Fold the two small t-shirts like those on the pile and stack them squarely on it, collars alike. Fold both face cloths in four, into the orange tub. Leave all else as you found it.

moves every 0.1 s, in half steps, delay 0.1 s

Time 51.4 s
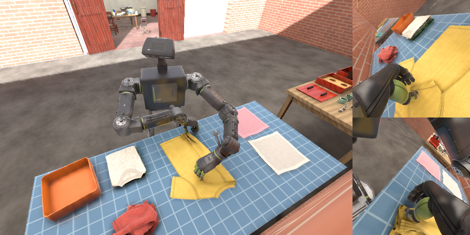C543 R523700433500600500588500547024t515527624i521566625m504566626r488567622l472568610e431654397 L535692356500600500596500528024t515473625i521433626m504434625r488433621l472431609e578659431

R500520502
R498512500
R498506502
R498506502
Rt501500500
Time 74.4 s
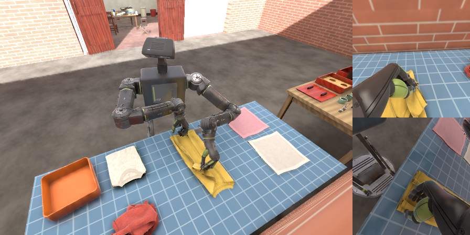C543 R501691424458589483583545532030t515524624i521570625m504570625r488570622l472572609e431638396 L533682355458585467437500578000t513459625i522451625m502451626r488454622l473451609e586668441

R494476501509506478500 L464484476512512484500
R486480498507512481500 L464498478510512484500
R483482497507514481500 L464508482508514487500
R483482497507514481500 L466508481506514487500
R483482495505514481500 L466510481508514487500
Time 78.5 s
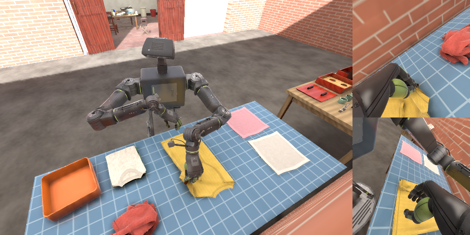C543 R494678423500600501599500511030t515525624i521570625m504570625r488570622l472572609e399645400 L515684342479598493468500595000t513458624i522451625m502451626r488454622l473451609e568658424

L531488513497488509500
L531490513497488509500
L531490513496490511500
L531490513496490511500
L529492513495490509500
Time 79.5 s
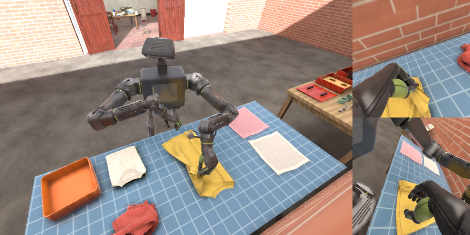C543 R494678423500600501599500511030t515525624i521570625m504570625r488570622l472572609e399645400 L531681348464591480450499587000t513458624i522451625m502451626r488454622l473451609e583664436

L527512516493492509500
L527514514493492509500
R500502502 L525518514493492509500
L523518514495494509500
L525518514495494509500
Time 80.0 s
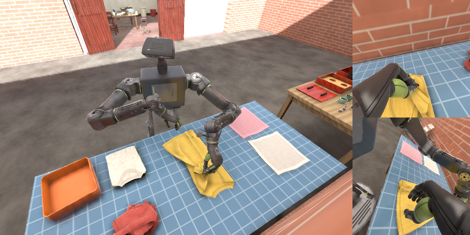C543 R494678423500600501599500511030t515525624i521570625m504570625r488570622l472572609e399645400 L538684352458587472444500583000t512458624i522451625m501450626r488454622l473451609e589667444

L525518514493494509500
L523518514493494509500
L523516514495494509500
L520518513495494507500
L520520513493494507500
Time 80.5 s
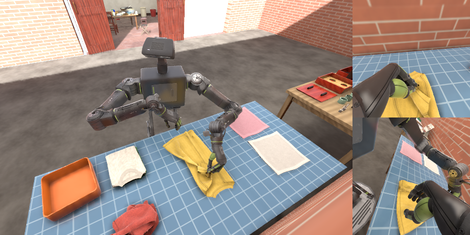C543 R494678423500600501599500511030t515525624i521570625m504570625r488570622l472572609e399645400 L545689355453581465440500580000t512458624i522451625m501450626r488454622l473451609e594671453

L520520511495494507500
L520520511495494507500
L518520511495494507500
L516520513495496505500
L516518512495496505500
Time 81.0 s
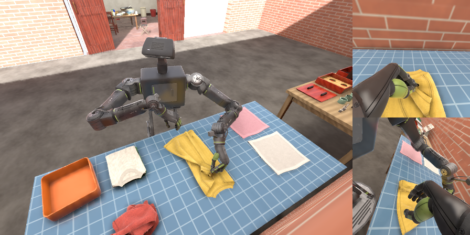C543 R494678423500600501599500511030t515525624i521570625m504570625r488570622l472572609e399645400 L550694358451576459436500577000t512458624i522451625m501450626r488454622l473451609e597674461

L514518510495496505500
L507512505
L502504502
hold
hold
hold
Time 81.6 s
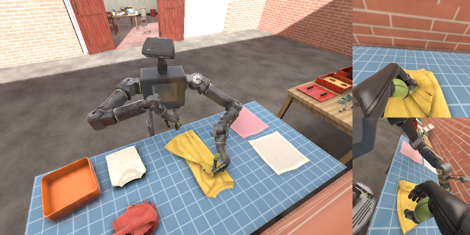C543 R494678423500600501599500511030t515525624i521570625m504570625r488570622l472572609e399645400 L552696358450574456434500575000t512457624i522451625m501450626r488454622l473451609e598675464

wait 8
R495504497t500501500r500498500l500498500 L502500502t506470485i497517491m503510494r500499500l500499500
R492508491500498498500t501507499i500497500m500498500 L502498502t505484493i498507497m502502497r499492501l498493501
R490510489t500502500i500498500 L503498504t503506499i499491500m502489499r499485501l498484501
R490510491500498500500t501507498i500497499m500498499 L503496504t503519501i499484501m502485500r500483500l499483501
R492510491498498500500t500498500i500499500m500499500 Lt504521501i499481500m502487499r501486499l501488500
R492510489498498500500 L502496502i500486499m501489499r501490499l501493499
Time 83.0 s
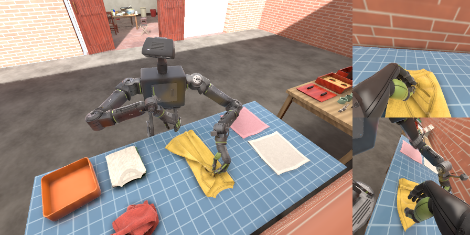C543 R493680420500600500599500512022t516530623i521566625m504567625r488568622l472570609e396647401 L553695359450574456434500575014t514467624i521439626m503438626r487438622l471435610e599674464

R492510489500498500500 L502496502t500505500i500495499m501495499l501495499
R492510491500498500500i500501500 L505494503502500500500
R492510491500498500500 L511486502507506493500t500499500e509476494
R490510489500498500500 L516476501510512486500l500499500
R490510489500498500500 L519474503512514484500
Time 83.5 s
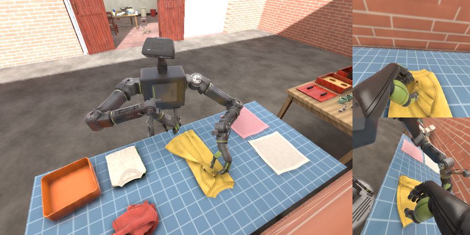C543 R491683417500600500599500514025t515527624i521567625m504567625r488568622l472570609e393649402 L555693359451577460437500577031t515476624i521431625m504431625r488430621l472429609e600670463

R492510489 L519474503513516484500
R492510491500498500500 L519474503513516482500
R490510489 L518472501511516482500
R490510489500498500500e493498505 L514478500511516482500
R492508491 L510484500510518484500
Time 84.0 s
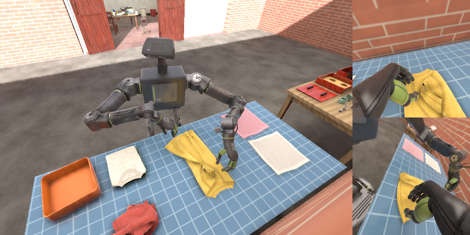C543 R488685414500600500599500516026t515527624i521568625m504567625r488568622l472570609e391650404 L560686360460588476449500586030t515476624i521431625m504431625r488430621l472428609e601663459

R492510491498498500500 L510486500508518485500
R492510491 L510486500507518483500
R490510489500498500500 L508484499507518483500
R490510489 L510486500507518483500
R492510489500498498500 L510486500505518483500
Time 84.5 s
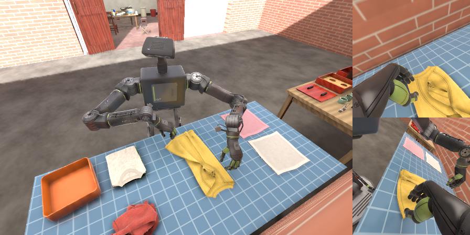C543 R486687411500600500598500518026t515527624i521568625m504567625r488568622l472570609e389651405 L563682361471595489464500593030t515476624i521431625m504431625r488430621l472428609e600658455

R492508491 L508486501505518483500
R492508491500498500500 L508488501505518483500
R492510491 L508486501503518483500
R495508495 L506492501502510489500
hold
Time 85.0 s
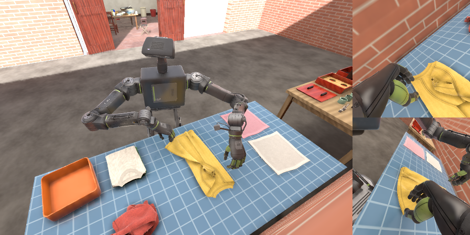C543 R485690408500600500598500519026t515527624i521568625m504567625r488568622l472570609e387653406 L567678361486599497480500598030t515476624i521431625m504431625r488430621l472428609e599655453

hold
R504512497498498500500
R509524492
R511530492500500500500
R512532490
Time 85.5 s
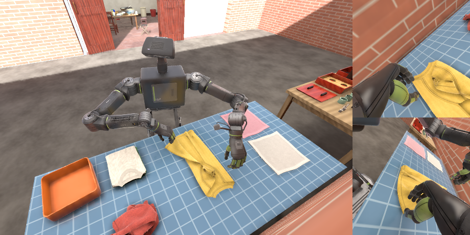C543 R486693407500600499598500520026t515527624i521568625m504567625r488568622l472570609e389655406 L567678361486599497480500598030t515476624i521431625m504431625r488430621l472428609e599655452

R511532490
R511528492
R506518497
hold
hold
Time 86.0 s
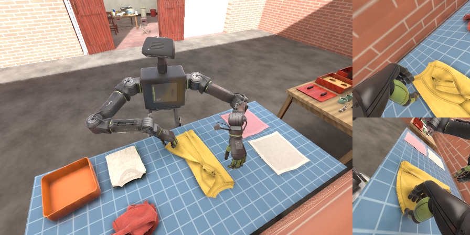C543 R488699405500600500598500520026t515527624i521568625m504567625r488568622l472570609e391658405 L567678361486599497480500598030t515476624i521431625m504431625r488430621l472428609e599655452

hold
hold
hold
R498500500
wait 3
R498506500
R498516500500500502500
R500524502
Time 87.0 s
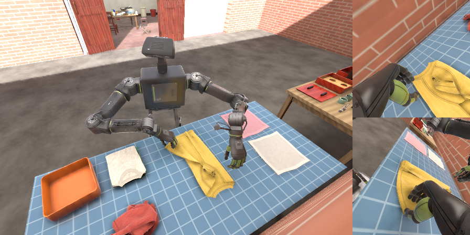C543 R488700405500600500598500520026t515527624i521568625m504567625r488568622l472570609e391658405 L567678361486599497480500598030t515476624i521431625m504431625r488430621l472428609e599655452

R500526502
R500522502502500500500
R500514500
R498510500
hold
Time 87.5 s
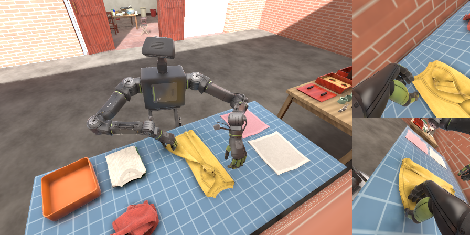C543 R488704405500600500598500520025t515527624i521567625m504566625r488568622l472570609e391660406 L567678361486599497480500598030t515476624i521431625m504431625r488430621l472428609e599655452

Rt500500501i500501501m500501501
Rm500502501
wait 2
Rt499499500m499502501
R500508502t500506500i500495500m500496501r500494500l500495500
R502508502m500496500
R504506501i500494500m500495500r500494500l501494500
R503506504t500506500i500494500m500495500r500494500l501494500
R505506503t500505500i500494500m500495500r500494500l500494500
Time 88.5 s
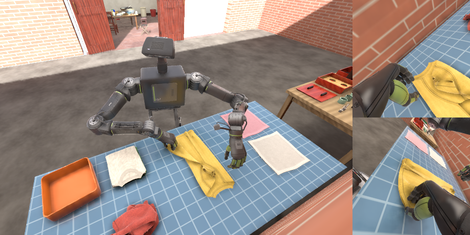C543 R489704405500600500598500520014t515532625i521561626m504562625r488562622l472564609e392660405 L567678361486599497480500598030t515476624i521431625m504431625r488430621l472428609e599655452

R505506503t500506500i500494500m500495500r500494499l500495500
R504506501t500506500i500494500m500495500r500494499l500495500
R504506501t500506499i500494499m500495500r500495500l500495500
R505506503t500507499i500493499m500495500r500496500l500494500
R505506503t500507499i500494499m500495500r500495500l500494500
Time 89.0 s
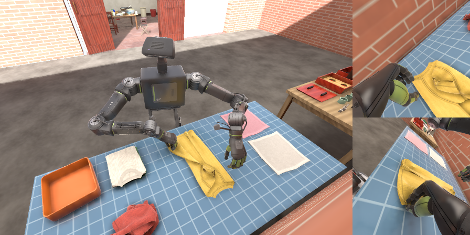C543 R491704405500600501598500520000t515539625i521553626m504554625r488553622l472556609e394660404 L567678361486599497480500598030t515476624i521431625m504431625r488430621l472428609e599655452

Rt500503499i500494498m500495500r500495500l500494500
R500506502m500495500
Rt501509497i499495498m500499499
Rt502521492i499491496m500497497
Rt504531486i498485494m501495496
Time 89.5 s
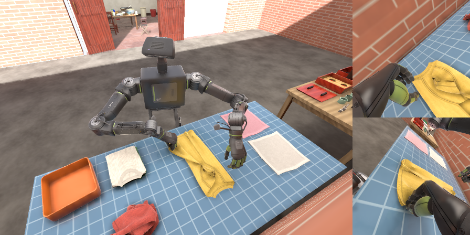C543 R492704406500600500598500520000t515541625i521549625m504549625r488547622l472549609e394660404 L567678361486599497480500598030t515476624i521431625m504431625r488430621l472428609e599655452

Rt505532484i498483492m501494496
Rt505528485
hold
hold
R499496506497496507500
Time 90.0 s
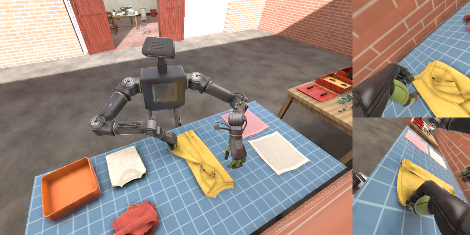C543 R492704406500600500598500520000t513547623i521550625m504550624r488547622l472549609e394661404 L567678361486599497480500598030t515476624i521431625m504431625r488430621l472428609e599655452

R502488512496490515500
R503482516495488519500
R503480516493486521500
R503480518493484521500
R505482519491484522500
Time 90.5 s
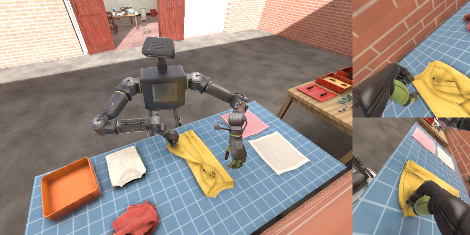C543 R492700409485599495594516529000t513547623i521550626m504550624r488547622l472549609e404654400 L567678361486599497480500598030t515476624i521431625m504431625r488430621l472428609e599655452

R505484519490482524500t505521490i499486493m500494497r500504500l500503500
R506484521490480524500l500504500
R506486521490480524500i497487494
R506488521490478524500t502512494i495496498m501495498
R508490523488478522500t501504498i496499500m501497499
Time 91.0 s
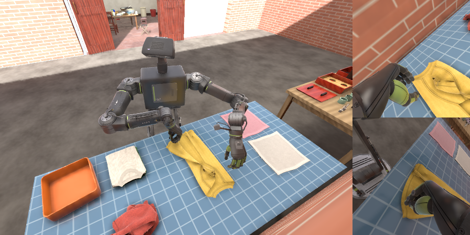C543 R493695413466592482582539542000t515552621i525545624m504550624r488551622l472552609e419645396 L567678361486599497480500598030t515476624i521431625m504431625r488430621l472428609e599655452

R508492523486478523500t500496501i497502501m500499500
R510496521486478523500t500494501i500501500m500499500
R509502519485478521500t500494501i500501500m499500500
R509506519485480519500t499495501
R509508517483480519500t499495501i501502501
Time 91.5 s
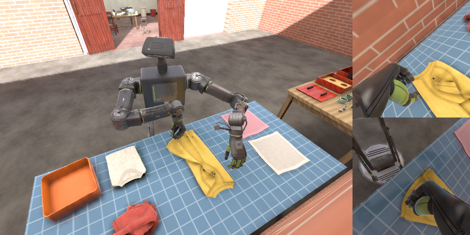C543 R495694417454580461561560551000t513550621i522548624m503550625r488551622l472553609e435639397 L567678361486599497480500598030t515476624i521431625m504431625r488430621l472428609e599655452

R509512517483480517500t499495501m500501501
R509514515485482517500
R508514513484482515500i501503501
R508514513484484513500t498495500i502503501e545506513
R506516511486486511500i502504501e538522512
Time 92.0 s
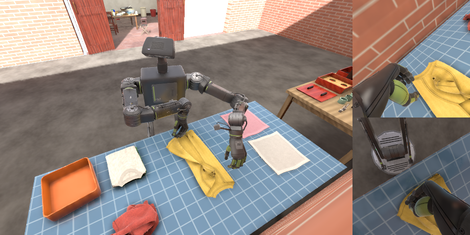C543 R497696420451564441542577549000t514549620i523548625m503550625r488551622l472553609e450637400 L567678361486599497480500598030t515476624i521431625m504431625r488430621l472428609e599655452

R506516509488486510500t497495500e530518509
R503510506t497495501i502504502
hold
hold
R497496496505506495500m499503502
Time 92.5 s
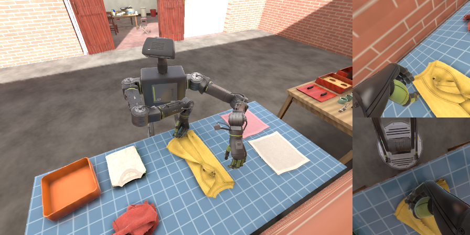C543 R499698422452557433533582546000t514547619i526552626m503549624r488551622l472553609e454639402 L567678361486599497480500598030t515476624i521431625m504431625r488430621l472428609e599655452

R495492493511510490500t496490502i501504501m499508502r499505500l500505500
R492490489514514488500t496480502i500514503m498513502r500510500l499512501
R492490487516516487500t499476502i500519502m500521502r500520500l499518500
R493492485516516485500i499516501m501512500r500516500l500513500
R493492485517516483500t502491501i498509499m501508499l501507499
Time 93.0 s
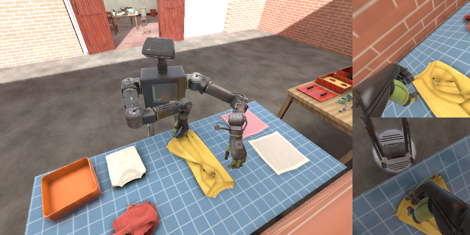C543 R498696419451569446546573551025t511526622i526566629m502567627r487566622l471567610e444641398 L567678361486599497480500598030t515476624i521431625m504431625r488430621l472428609e599655452

R491492485517518483500t502497501i499506498m501504498r500504500l501505499
R489494486517520481500i498503497
R489496484517520479500t502501501i498502498
R489496484517520479500i498501499m501500500
R489498484515522479500
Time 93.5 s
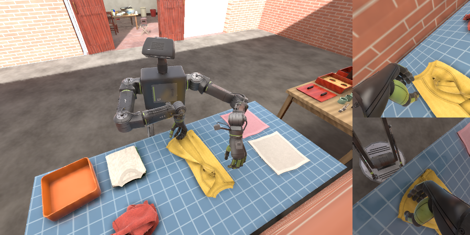C543 R496695415457584467567554551037t513521623i523572626m503573625r487572622l472574609e429646396 L567678361486599497480500598030t515476624i521431625m504431625r488430621l472428609e599655452

R489498484514522477500
R489500484514520475500
R487504484512520476500t501500501i499499499
R487506484510520476500
R489508484510520476500
